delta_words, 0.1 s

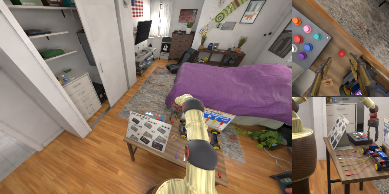R 314 930 691, -1 100 0, 93 0 36, 62. Base. Camera 1021, 0 66 75, 100 0 0

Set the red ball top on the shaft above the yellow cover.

R right 6 down 14 tipaway 0 B500500500
